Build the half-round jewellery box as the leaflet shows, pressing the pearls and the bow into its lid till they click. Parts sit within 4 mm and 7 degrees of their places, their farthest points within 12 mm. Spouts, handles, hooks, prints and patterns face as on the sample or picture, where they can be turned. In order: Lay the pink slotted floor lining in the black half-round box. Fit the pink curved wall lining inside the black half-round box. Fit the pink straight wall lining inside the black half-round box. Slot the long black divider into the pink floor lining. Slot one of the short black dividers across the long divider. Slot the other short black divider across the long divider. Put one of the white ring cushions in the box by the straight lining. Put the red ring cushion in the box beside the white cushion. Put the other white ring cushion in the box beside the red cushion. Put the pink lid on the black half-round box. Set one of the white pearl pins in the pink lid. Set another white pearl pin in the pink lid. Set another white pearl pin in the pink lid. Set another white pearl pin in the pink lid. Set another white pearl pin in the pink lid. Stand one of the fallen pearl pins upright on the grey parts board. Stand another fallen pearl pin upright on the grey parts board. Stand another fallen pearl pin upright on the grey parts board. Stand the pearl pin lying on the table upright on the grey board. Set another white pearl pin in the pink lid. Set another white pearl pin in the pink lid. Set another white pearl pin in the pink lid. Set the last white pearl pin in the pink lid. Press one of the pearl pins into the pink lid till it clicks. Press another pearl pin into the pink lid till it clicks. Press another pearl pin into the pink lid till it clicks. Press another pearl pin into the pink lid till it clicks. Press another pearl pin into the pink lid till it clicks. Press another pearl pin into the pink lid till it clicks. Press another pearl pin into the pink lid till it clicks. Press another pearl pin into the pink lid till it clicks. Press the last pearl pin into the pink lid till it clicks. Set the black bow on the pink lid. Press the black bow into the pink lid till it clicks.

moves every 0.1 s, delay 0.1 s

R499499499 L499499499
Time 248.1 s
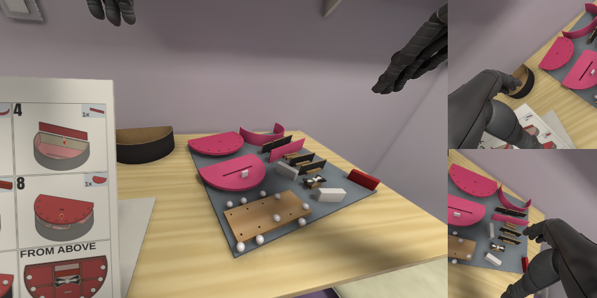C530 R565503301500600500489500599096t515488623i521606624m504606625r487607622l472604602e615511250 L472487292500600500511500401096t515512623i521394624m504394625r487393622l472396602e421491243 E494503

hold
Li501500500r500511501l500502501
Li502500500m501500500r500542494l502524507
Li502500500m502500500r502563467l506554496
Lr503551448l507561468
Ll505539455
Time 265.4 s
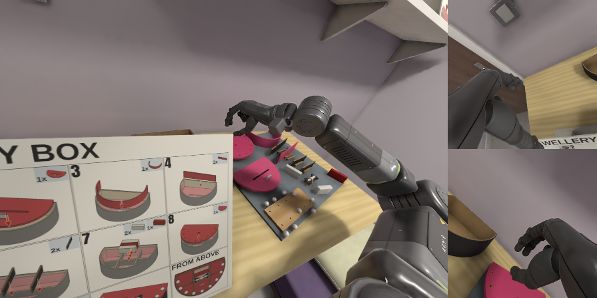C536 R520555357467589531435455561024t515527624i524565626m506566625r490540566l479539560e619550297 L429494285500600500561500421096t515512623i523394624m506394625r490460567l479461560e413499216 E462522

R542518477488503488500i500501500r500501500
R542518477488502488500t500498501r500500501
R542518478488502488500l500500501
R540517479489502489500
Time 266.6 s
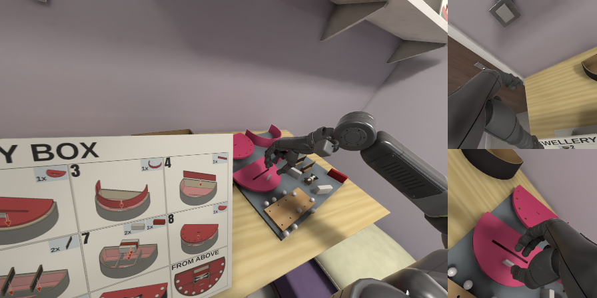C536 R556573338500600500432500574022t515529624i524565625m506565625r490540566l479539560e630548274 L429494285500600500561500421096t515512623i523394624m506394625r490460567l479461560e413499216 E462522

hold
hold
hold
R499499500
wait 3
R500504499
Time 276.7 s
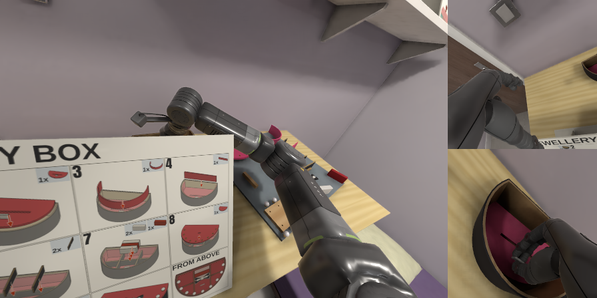C536 R469588352508599490443512581004t515535625i524554626m507554625r490542559l478541553e555561331 L429494285500600500561500421096t515512623i523394624m506394625r490460567l479461560e413499216 E462522

Rt500493500i500511500m500509500r500500502l500499502
Rt500496500i500512500r500498503l501498503
Ri500512500r501498504l500499502
Ri500510501m499504501r500498503l500500502
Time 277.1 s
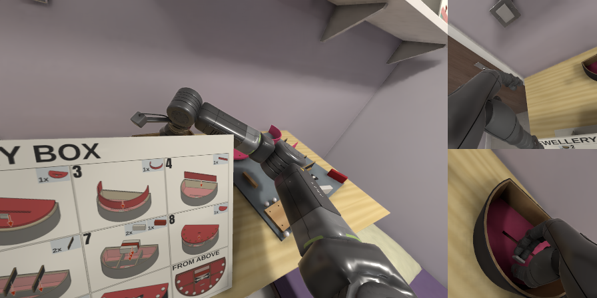C536 R469588352508599490443513581015t515530625i523560624m507561625r490541560l478540555e555561331 L429494284500600500561500421096t515512623i523394624m506394625r490460567l479461560e413499216 E462522

Ri501508501m499503501r500500502l500500502
R500500499m499503501r500500502
R501500499i501507502m500503501l501500502
R501500498i501506502r500500502
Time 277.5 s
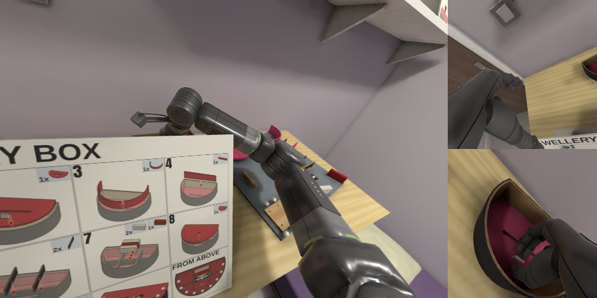C536 R469588352508599490443512581019t515530625i523565624m506563625r490539564l478540558e555561332 L429494285500600500561500421096t515512623i523394624m506394625r490460567l479461560e413499216 E462522

R501498498
R501494499i502505502r500501501l500499501
R500487500r500501501
R500478499i501502502m500499500
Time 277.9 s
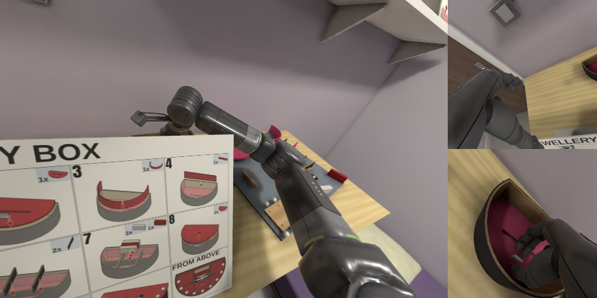C536 R470586351508599490443513581023t515530625i524569626m506565626r490540566l479539559e555560331 L429495285500600500561500421096t515512623i523394624m506394625r490460567l479461560e413499216 E462522

R500469498i499496500
R500463498i499494499
R500462499
R500466499
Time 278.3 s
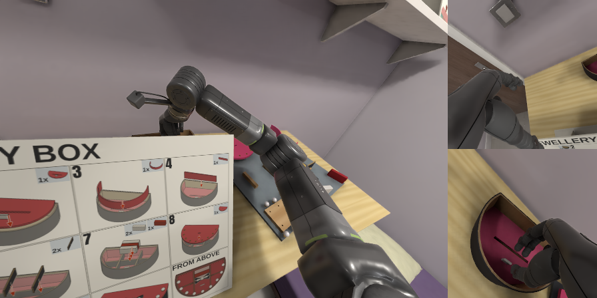C536 R469574351508599490443513581020t515530625i524566626m506564626r490540566l478539559e553555332 L429494284500600500561500421096t515512623i523394624m506394625r490460567l479461560e413499216 E462522

R500473499
R500482499i500499500
R500489499
hold
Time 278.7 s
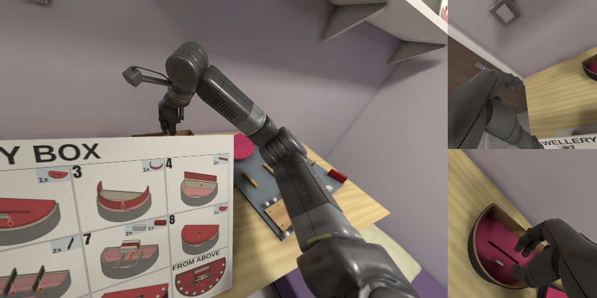C536 R470565351508599490443513581020t515530625i524564626m506564626r490540566l478539559e550550332 L429494284500600500561500421096t515512623i523394624m506394625r490460567l479461560e413499216 E462522

R500497499
hold
hold
R499500500502500501500t500503500i500496500m500497500
R498502501504501502500t500505500i500494500m500494500e504500500
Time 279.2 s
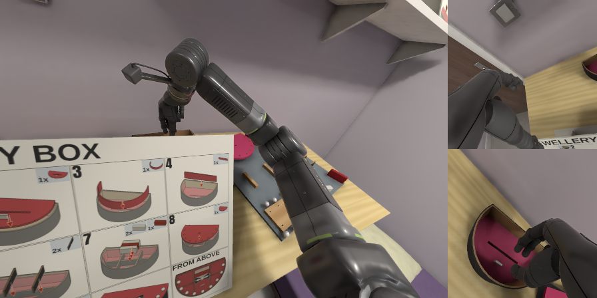C536 R469564351508599490443512581019t515530625i524564626m506564626r490540566l478539559e550550331 L429494284500600500561500421096t515512623i523394624m506394625r490460567l479461560e413499216 E462522

R497504504506501504500t500505500i500494500
R496505506509502506500t500505500i500494500m500494500
R495508508512502509500t500505500i500494500m500494500
R494510510514503510500t500505500i500493500m500494500
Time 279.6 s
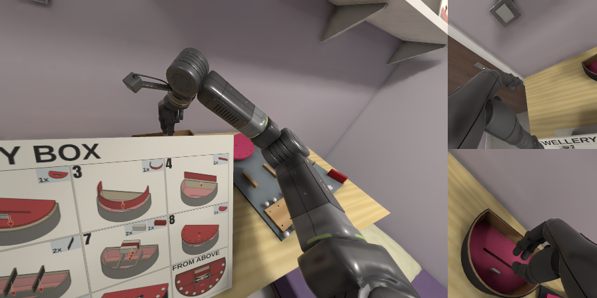C536 R468566354501600500444501583006t515536625i524556626m506557626r490540566l478539559e552551332 L429494284500600500561500421096t515512623i523394624m506394625r490460567l479461560e413499216 E462522

R493512511516503511500t500505500m500494500
R492513512516503510500t500505499
R493515511516503510500t500505498i499496498m500497498r500500499
R494516509514502509500t500508497i498496498m500496497r500500498l501501498
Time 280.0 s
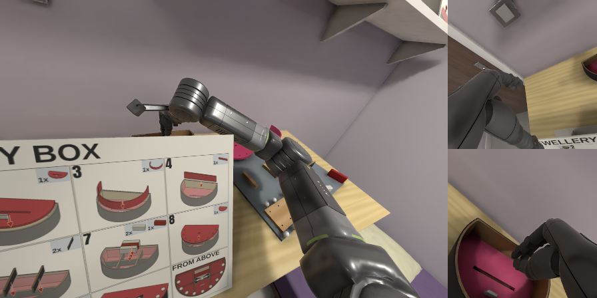C536 R464572360487597522449475582000t515541624i524551626m506551626r490540566l478539559e557557331 L429494285500600500561500421096t515512623i523394624m506394625r490460567l479461560e413499216 E462522

R496520505509501506500t500509497i498496498m500496497r500500497l501501497
R498523502t500504499i499498499m500498499r500500497
R500520499r500500497l500500498e503508499
R500515499m500498500r500500497l500500498
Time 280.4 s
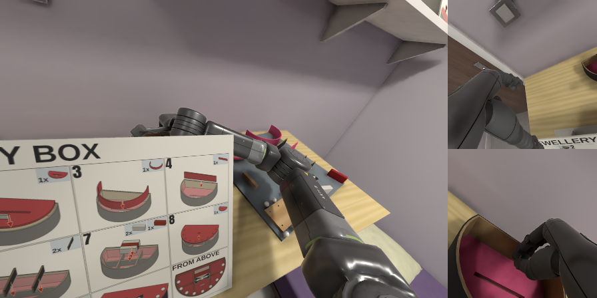C536 R462580363481593532453463580000t515542624i523551625m506550625r490540563l479540557e560564331 L429494285500600500561500421096t515512623i523394624m506394625r490460567l479461560e413499216 E462522

R500511499r500501498
R500511499
R501510499
R500510499
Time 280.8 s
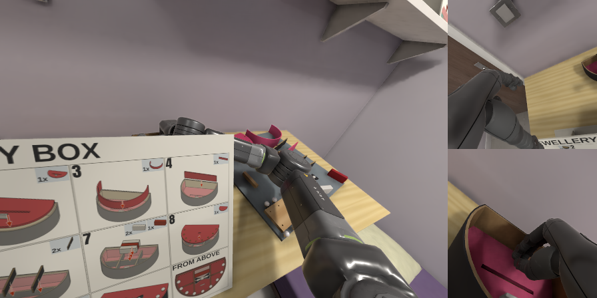C536 R463585362481593532453463580000t515542624i524550625m506550625r490541561l479540555e562566330 L429494284500600500561500421096t515512623i523394624m506394625r490460567l479461560e413498215 E462522

R500510499
R500511499t501506498i499497499m499497498
R500507499t501511496i499494498m499495497r500500499l500501499
Rt502513495i498492497m499493496r500501498l500501498
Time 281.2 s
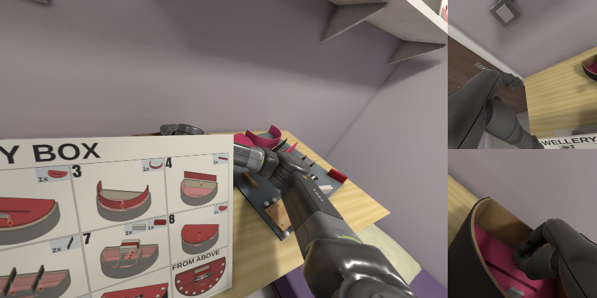C536 R463589363480593532453462580000t515544623i524551625m506550625r490541561l479540555e562568330 L429494285500600500561500421096t515512623i523394624m506394625r490460567l479461560e413499216 E462522

Rr500500497
Ri498493497m500494497r500501497l500501498
Rt502511495l500501498
R499500499i498494497m499495497r499501498
R499495499t502510495r499501499
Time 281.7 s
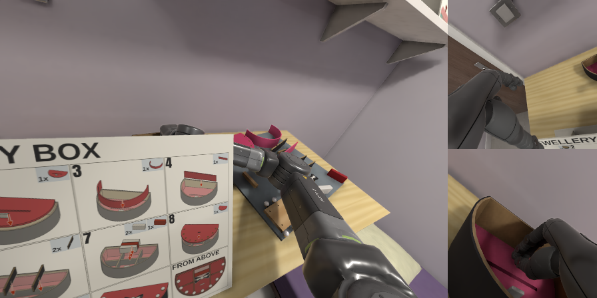C536 R463589363480593532453462580000t515545623i524550625m506550625r490542557l478541552e562568330 L429494285500600500561500421096t515512623i523394624m506394625r490460567l479461560e413499216 E462522

R499486499t501506497i499496498m499497498r499501498l500501499
R500475499t500499500i500499500m501500500r500501499l500500499
R501465499501500500500m501500500r500500501l501499501e495483503
R501459499r500499503l501498503e494480503
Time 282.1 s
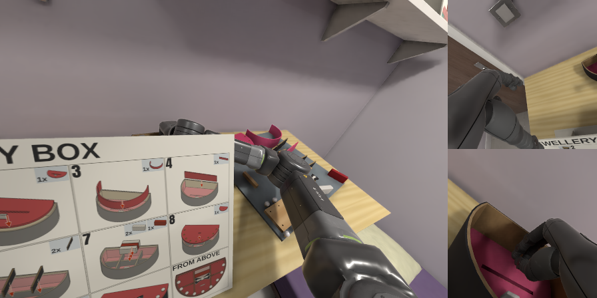C536 R463584362481593532453463580000t515543623i525550625m505550625r490543556l478542551e562566330 L429494284500600500561500421096t515512623i523394624m506394625r490460567l479461560e413498215 E462522

R500458499r500499503e492480503
R499463499t500502499r500499503
R500471498l500500501
R500479499
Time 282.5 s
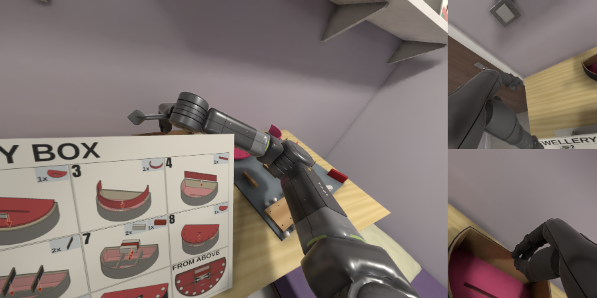C536 R463569363481593532453462580000t515542623i525551625m506550625r490542559l478540554e559558331 L429494284500600500561500421096t515512623i523394624m506394625r490460567l479461560e413498216 E462522

R500487499l501500501
R500494499t500502500l501500501
Ri499498499
hold
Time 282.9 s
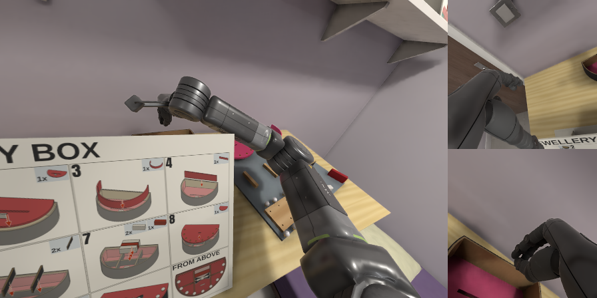C536 R463563362481593532453462580000t515542623i525551625m506550625r490541560l479540555e558556331 L430494284500600500561500421096t515512623i523394624m506394625r490460567l479461560e414498215 E462522

Rt500503499m500499500
R501499499
R505499500500501500500t500498500i500502500m500503500r500500502l500500501
R510499502499503499500t500491501i500509501m500510501l500500502
R518500505498504499500t500486501i501514501m500514501r500501503
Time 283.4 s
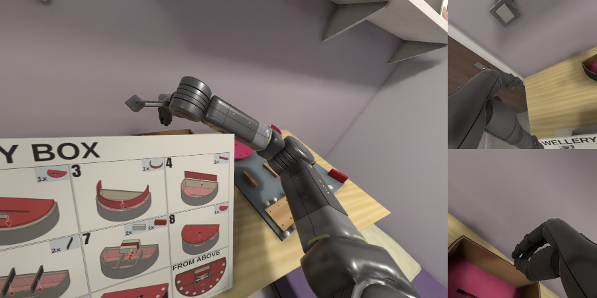C536 R463563363481593533453462580000t515542623i524551625m506551625r490541561l479540555e559556331 L430494284500600500561500421096t515512623i523394624m506394625r490460567l479461560e414498215 E462522

R526501508497506499500i500512500m500512500r500500502l500500502
R536502512496508498500r500500502
R542502514496509498500l500500502e527497495
R548502516495511498500i499501500r500500501e530496494
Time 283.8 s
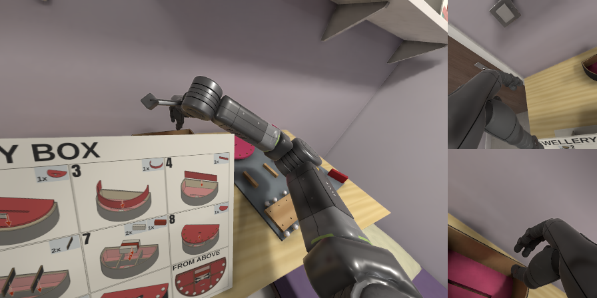C536 R474564366485594530459466585021t515529624i524564625m506565625r490542564l478540557e565556331 L430494284500600500561500421096t515512623i523394624m506394625r490460567l479461560e414498215 E462522

R550502517495511498500r500499501l500499501e529497493
R551503517494511498500e528499492
R550503517494511498500r500499501e526498491
R550502517495511498500r500499501l501500501e526498490
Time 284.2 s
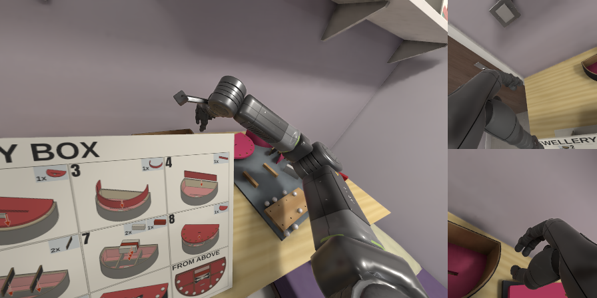C536 R494566373492597525472474592022t515528624i523565625m506566625r490541565l478539559e578555328 L429494284500600500561500421096t515512623i523394624m506394625r490460567l479461560e413498215 E462522

R550502517495512498500e524498490
R550503517494512499500
R550503517494511499500
R551503517495511499500
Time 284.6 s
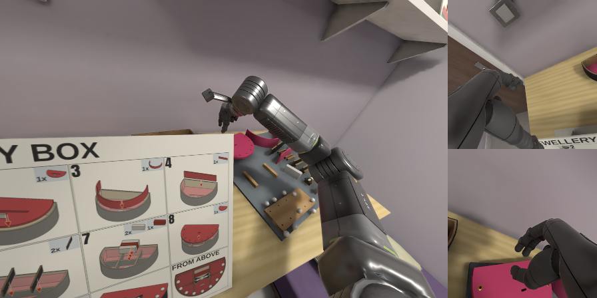C536 R514567381497598518487482598022t515528624i523565625m506566625r490540566l479539560e588554323 L429494284500600500561500421096t515512623i523394624m506394625r490460567l479461560e413498215 E462522

R551502517495511499500
R551502517494511500500
R550502517494511500500
R549502516495511500500
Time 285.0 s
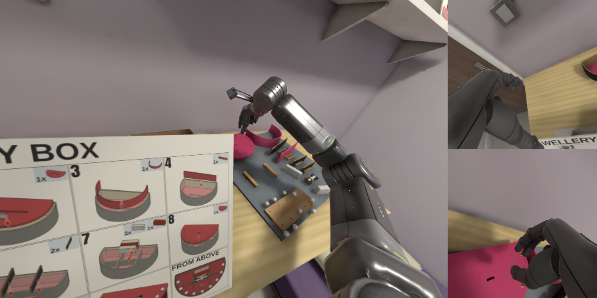C536 R535569388500600510502490600022t515528624i523565625m506566625r490540566l479539560e596554319 L429494284500600500561500421096t515512623i523394624m506394625r490460567l479461560e413498215 E462522

R547502515496511500500
R540502513496509500500
R532502510497507500500e504497497
R521501506498505500500e503496498
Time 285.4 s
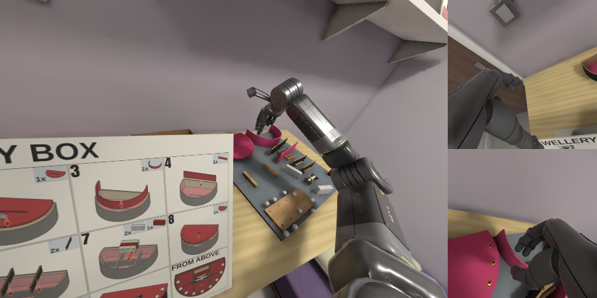C536 R554571395500600502517498599022t515528624i523565625m506566625r490540566l479539560e600554316 L429494284500600500561500421096t515512623i523394624m506394625r490460567l479461560e413499215 E462522

R514501503499503500500
R506501501
R502499500500501500500
hold
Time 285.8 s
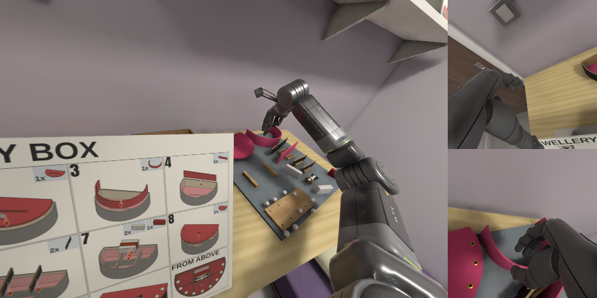C536 R561572397500600500521500598022t515528624i523565625m506566625r490540566l479539560e602553315 L429494284500600500561500421096t515512623i523394624m506394625r490460567l479461560e413498215 E462522

hold
R499498499
R499501499
R500506499
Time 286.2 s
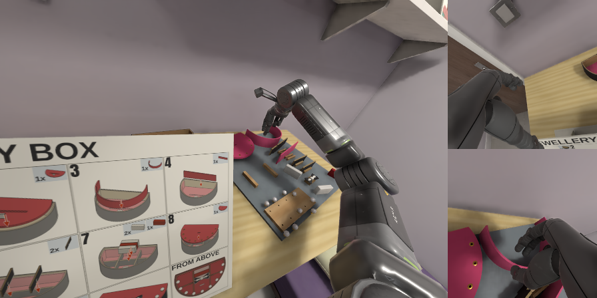C536 R561572397500600500522500598022t515528624i523565625m506566625r490540566l479539560e601553315 L429494284500600500561500421096t515512623i523394624m506394625r490460567l479461560e413498215 E462522

R501511498
R501515498
R501515499
R501512499
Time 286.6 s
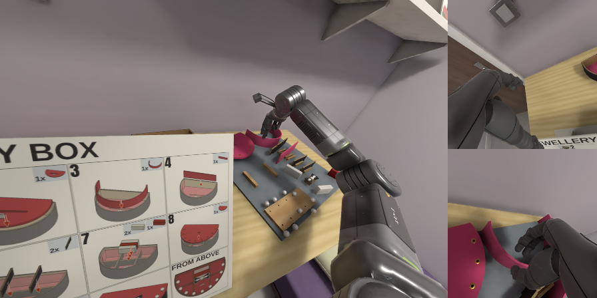C536 R561577397500600500522500598022t515528624i523565625m506566625r490540566l479539560e603553314 L429494284500600500561500421096t515512623i523394624m506394625r490460567l479461560e413498215 E462522

R500507499
hold
hold
hold
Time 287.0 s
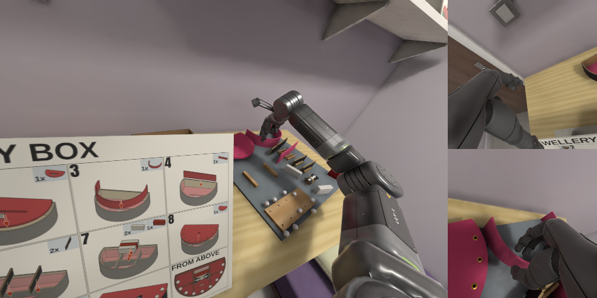C536 R561581397500600500522500598022t515528624i523565625m506566625r490540566l479539560e604554313 L429494284500600500561500421096t515512623i523394624m506394625r490460567l479461560e413498215 E462522

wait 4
R499497498
hold
R499498499
hold
Rt500502500i500497500m500498500
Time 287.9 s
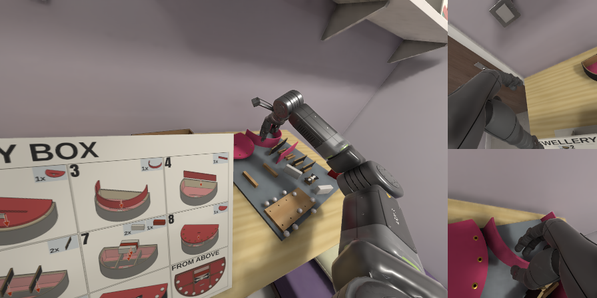C536 R561580397500600500522500598022t515528624i523565625m506566625r490540566l479539560e604554313 L429494284500600500561500421096t515512623i523394624m506394625r490460567l479461560e413498215 E462522

Rt500505500i500495500m500495500
Ri500495500
Rt500504500i500495500m500495500
Rt500504500i500495500m500495500
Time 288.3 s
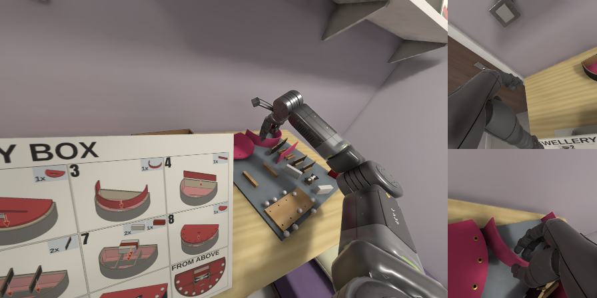C536 R561580397500600500522500598013t515532624i523560625m506561625r490540566l479539560e604554314 L429494284500600500561500421096t515512623i523394624m506394625r490460567l479461560e413498215 E462522

Rt500504500i500495500m500495500
Rt500504500i500494500m500495500
Rt500504500i500494500m500495500
Rt500504500m501495500
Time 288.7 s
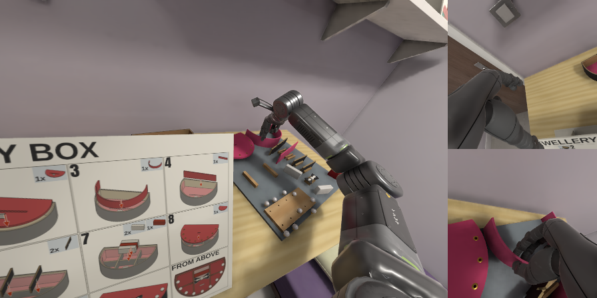C536 R561580397500600500522500598004t515536624i524555626m506556625r490540566l479539560e604554314 L429494284500600500561500421096t515512623i523394624m506394625r490460567l479461560e413498215 E462522

Rt500502499i500498499m500499499
Rt500506497i499498498m500499498r500501498l500500498
Rr500500497
Rt501507498i499496499m500497499l500500497
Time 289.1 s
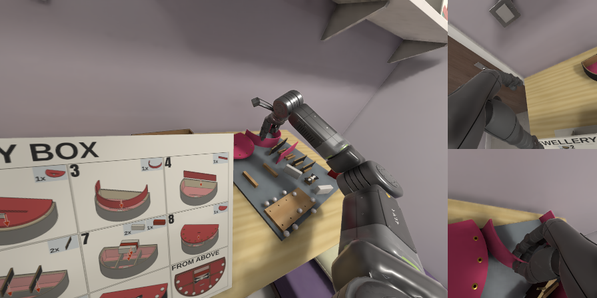C536 R561580397500600500522500598002t515537624i524553626m506554625r490540566l479539559e604554314 L429494284500600500561500421096t515512623i523394624m506394625r490460567l479461560e413498215 E462522

Rr500500497
Rr500500497l501500498
Rl501501498
hold
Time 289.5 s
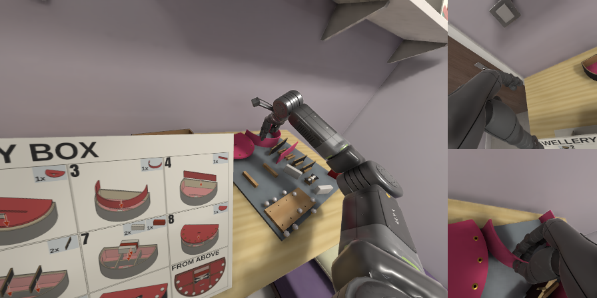C536 R561580397500600500522500598001t515537624i524552626m506554625r490540562l479540556e604554314 L429494284500600500561500421096t515512623i523394624m506394625r490460567l479461560e413498215 E462522

Rr500501498l500501498
R500496498
R500491498
R500485499
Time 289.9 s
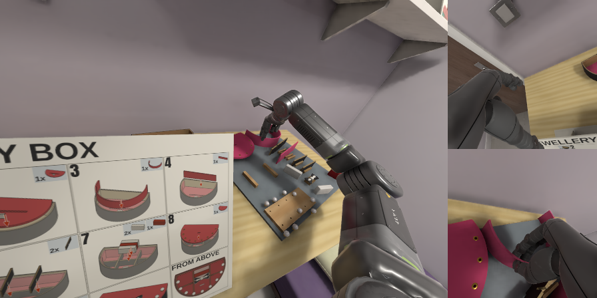C536 R561580397500600500522500598001t515537624i524552626m506554625r490541559l479541554e604554314 L429494284500600500561500421096t515512623i523394624m506394625r490460567l479461560e413498215 E462522

R500481499
R498474498
R495465496
R484465491501500500500
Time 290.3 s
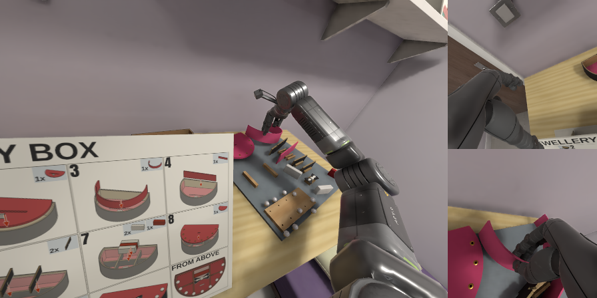C536 R561571397500600500522500598000t515538624i524552626m506554625r490541559l479541554e602553315 L429494284500600500561500421096t515512623i523394624m506394625r490460567l479461560e413498215 E462522

R468473483
R455483476
R450490473501500500500
R449495473e479497512
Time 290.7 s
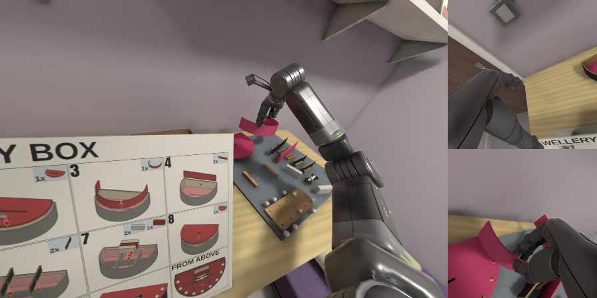C536 R547562390500600501522499598000t515538624i524552626m506554625r490541559l479541554e596552319 L429494284500600500561500421096t515512623i523394624m506394625r490460567l479461560e413498215 E462522

R448497473501500499500
R448496473
R448496473501500500500
R448496473e468493512
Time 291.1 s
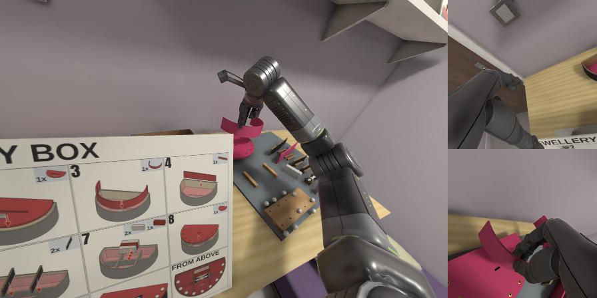C536 R526561379501600503522497598000t515538624i524552626m506554625r490541559l479541554e586551325 L429494284500600500561500421096t515512623i523394624m506394625r490460567l479461560e413499215 E462522

R448497472501499500500e468484510
R448497472e467478508
R449498473e466475506
R449497473501500500500e464470503
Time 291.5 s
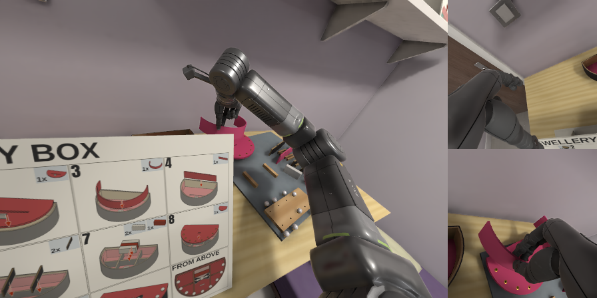C536 R505561368501600504521496598000t515538624i524552626m506554625r490541559l479541554e572546329 L429494284500600500561500421096t515512623i523394624m506394625r490460567l479461560e413499215 E462522

R449498473e463468500
R449498473501500500500e460467497
R448499472e457468494
R448498472501500500500e454468491
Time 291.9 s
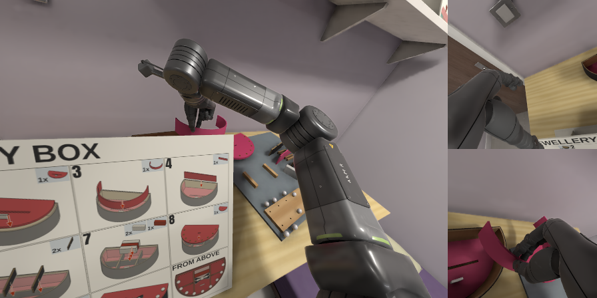C536 R484561358501600505522495598000t515538624i524552626m506554625r490541559l479541554e558533329 L429494284500600500561500421096t515512623i523394624m506394625r490460567l479461560e413499216 E462522

R449498473e455467485
R455498476e457471483
R463498480501500500500e464477483
R472499485e471489488
